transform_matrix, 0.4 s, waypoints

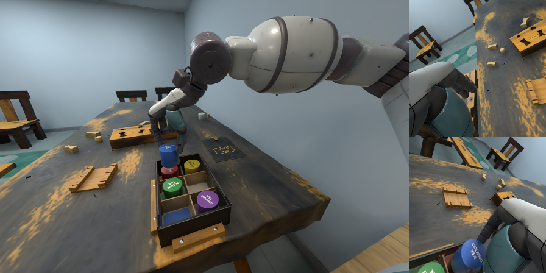R 598 -167 1136, 0 0 -100, 88 47 0, 31, tips 21 23 153, 21 93 155, 9 55 79. L 649 251 1286, 0 0 -100, -100 0 0, 119, tips 21 14 152, 30 -130 154, 6 -130 154. Base. Head -34 24. Camera 239 -51 1324, 76 -51 -41, -56 -83 0
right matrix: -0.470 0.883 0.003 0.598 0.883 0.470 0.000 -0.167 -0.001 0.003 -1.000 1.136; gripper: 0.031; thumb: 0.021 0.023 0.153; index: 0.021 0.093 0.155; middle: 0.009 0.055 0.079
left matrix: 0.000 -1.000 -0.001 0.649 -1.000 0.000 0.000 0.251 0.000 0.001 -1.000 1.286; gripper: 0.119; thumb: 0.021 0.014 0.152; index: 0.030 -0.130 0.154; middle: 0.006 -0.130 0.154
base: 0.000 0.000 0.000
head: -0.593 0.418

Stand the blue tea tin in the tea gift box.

right matrix: -0.472 0.882 -0.001 0.592 0.882 0.472 0.007 -0.159 0.007 0.002 -1.000 1.136; gripper: 0.016; thumb: 0.022 0.034 0.152; index: 0.023 0.082 0.154
left matrix: 0.000 -1.000 0.000 0.649 -1.000 0.000 0.000 0.251 0.000 0.000 -1.000 1.286
